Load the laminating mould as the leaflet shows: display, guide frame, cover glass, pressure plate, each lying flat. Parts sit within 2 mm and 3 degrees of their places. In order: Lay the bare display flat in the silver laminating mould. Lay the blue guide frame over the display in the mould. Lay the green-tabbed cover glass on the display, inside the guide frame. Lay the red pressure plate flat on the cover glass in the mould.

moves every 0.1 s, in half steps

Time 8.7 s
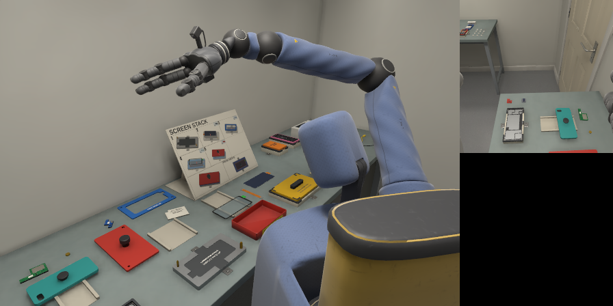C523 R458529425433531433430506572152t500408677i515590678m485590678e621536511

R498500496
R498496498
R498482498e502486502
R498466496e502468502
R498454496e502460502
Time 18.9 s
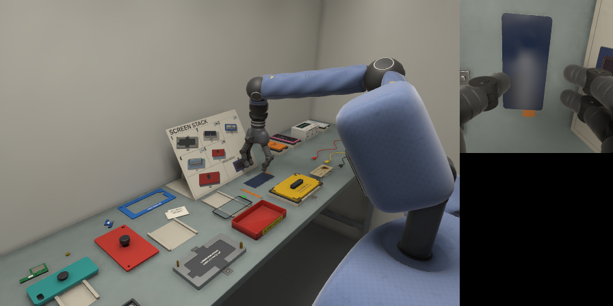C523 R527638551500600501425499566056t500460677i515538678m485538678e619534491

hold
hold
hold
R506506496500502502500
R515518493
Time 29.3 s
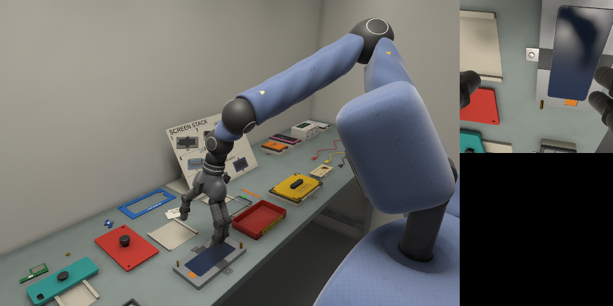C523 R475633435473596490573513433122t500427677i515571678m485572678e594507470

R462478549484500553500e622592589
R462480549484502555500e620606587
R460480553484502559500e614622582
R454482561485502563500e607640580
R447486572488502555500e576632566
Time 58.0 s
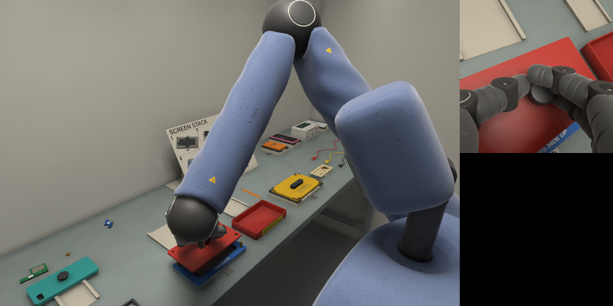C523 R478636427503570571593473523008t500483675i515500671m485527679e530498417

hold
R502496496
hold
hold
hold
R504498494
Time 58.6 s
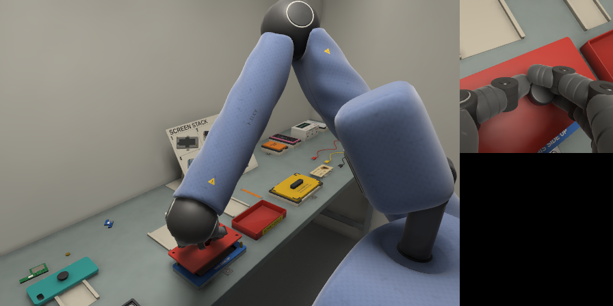C523 R478636427504570571593472522008t500483675i515500671m485527679e530499417

R509500489
R511502485500500498500
R511502485t500519492m500467486
R511502485
R509502487
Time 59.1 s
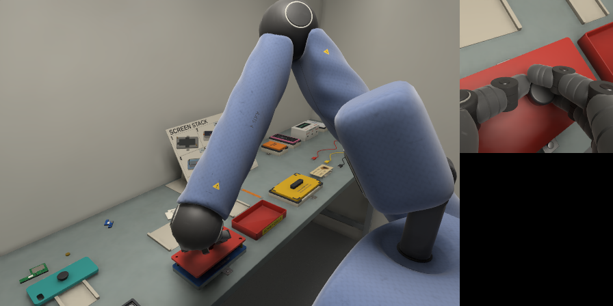C523 R481638424504570571593472522008t500483675i515500671m485527679e529499416

R505502492500502498500t500521491i500499500m500465486
R500504496e491516517
R500506496e492516522
R500506498t500519492m500466486e493510512
R502500498500500500500e498502504
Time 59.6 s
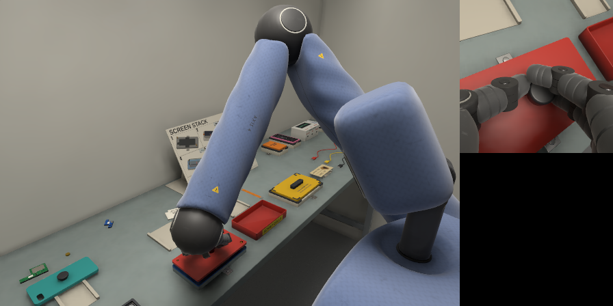C523 R481640423505570571593471522007t500483676i515499671m485527680e526502418

Rt500518492i500502500m500467486e500500502
Ri500502501m500468487
Rt500517493i500502501
hold
R502498498t500518493
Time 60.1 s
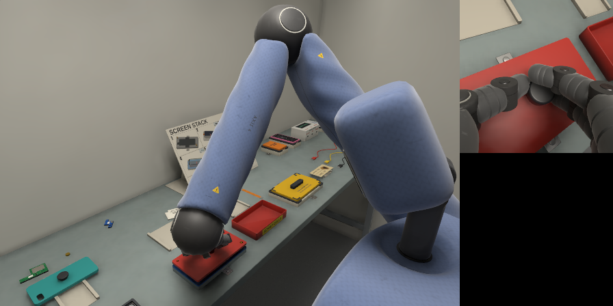C523 R482640423505570571593471522009t500482676i515501672m485526679e527502418

R502500498m500469487
R500502498e500506500
R500504498e500510500
R502504498t500517493i500501501e500510502
R502502498e500510502
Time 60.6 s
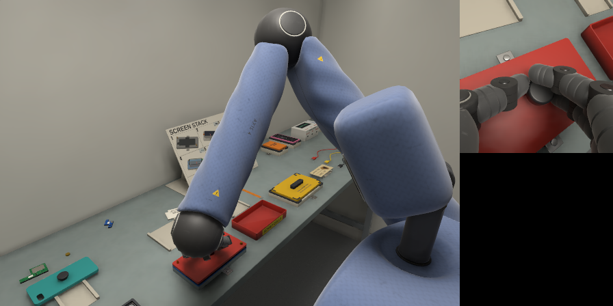C523 R482642423505570571593471522009t500482676i515502672m485526679e526503418

R502504498e500510502
R500504498t500516493i500501500m500470488e500510502
R500504498e498508502
Re498506502
R500496498m500469487
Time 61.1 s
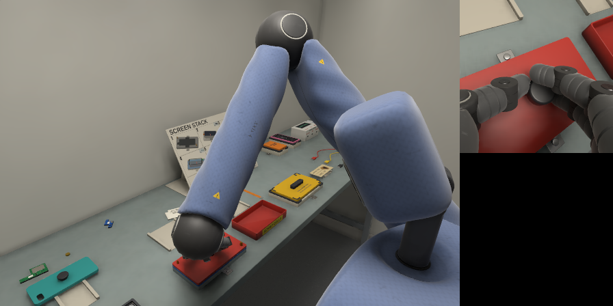C523 R482642423505570571593471522009t500483676i515502672m485527680e527505418

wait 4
R500500498500500500500t500509497m500482494
Rt500501500m500498500
Rt500498500i500501500m500501500
Rt500497500i500503500m500502500
Rt500496499i500505500m500503499
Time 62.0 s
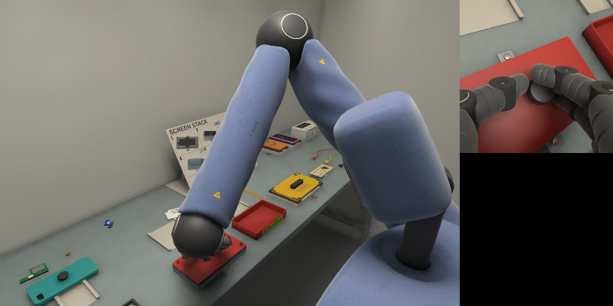C523 R482642423505570571593471522014t500480676i515503672m485529680e527505418

R500494498t500493500i500514503m500505499
R500480498t500485501i500528505m500512499e515476481
R502462498t500478501i500533505m500518499e530460470
R504442494t500478500i500530503m500518499e550442449
R504430494i500519501m500509499e570428425
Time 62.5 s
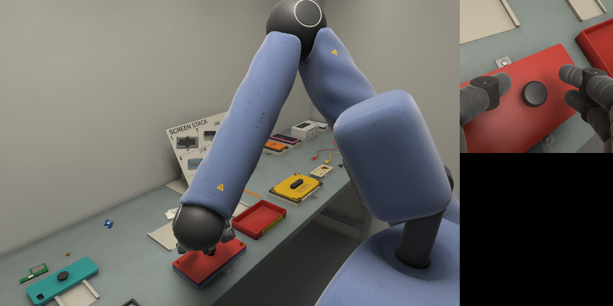C523 R482635423505570571593471522061t500458677i515537678m485546679e534496411

R507422492m500502500e581424407
R509422491i500505500m500499500e577440427
R509430491e563460462
R509444491
R509458491500500500500
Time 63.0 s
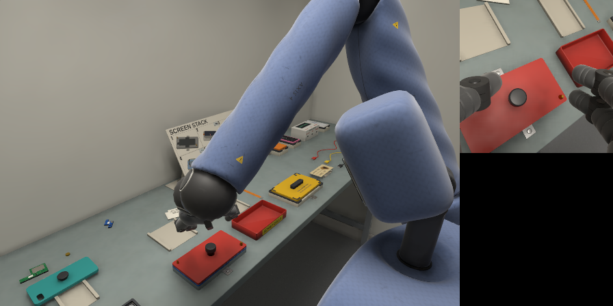C523 R484616421505570571593472522075t500451676i515548678m485549678e553481395

R509470489
hold
R502494496
R500498498
hold
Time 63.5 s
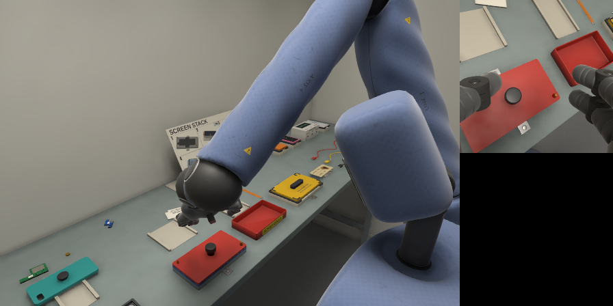C523 R485612420505570571593472522075t500451676i515548678m485549678e556480394

hold
hold
hold
hold
hold
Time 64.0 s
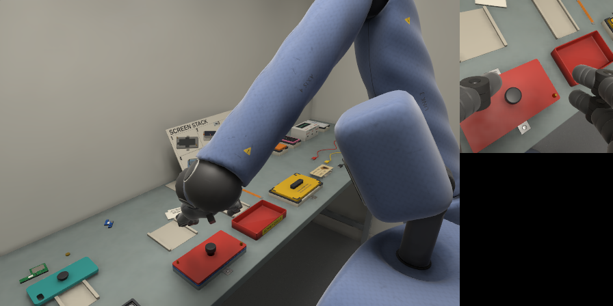C523 R485612420505570571593471522075t500451676i515548678m485549678e556480394

done
